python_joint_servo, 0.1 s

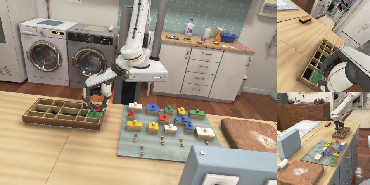R joints 19 23 112 -66 61 105, 516 -294 80, 2 -1 -100, -27 -96 0, 19, tips 21 46 177, 33 86 178, 9 86 178, -14 57 90, -31 56 81. Torso joints 590. Base. Camera 1259 -342 579, -84 26 -48, 23 96 12
arm.servo_j([0.327, 0.409, 1.963, -1.146, 1.069, 1.831])
arm.gripper.move(0.019)
arm.move_thumb(0.021, 0.046, 0.177)
arm.move_index(0.033, 0.086, 0.178)
arm.move_middle(0.009, 0.086, 0.178)
arm.move_ring(-0.014, 0.057, 0.090)
arm.move_little(-0.031, 0.056, 0.081)
torso.move(0.590)
base.move(0.000, 0.000, 0.000)

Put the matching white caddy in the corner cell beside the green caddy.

arm.servo_j([0.246, 0.392, 1.944, -1.122, 1.151, 1.817])
arm.gripper.move(0.017)
arm.move_thumb(0.021, 0.047, 0.176)
arm.move_index(0.034, 0.086, 0.178)
arm.move_middle(0.009, 0.085, 0.178)
arm.move_ring(-0.014, 0.057, 0.093)
arm.move_little(-0.030, 0.056, 0.082)
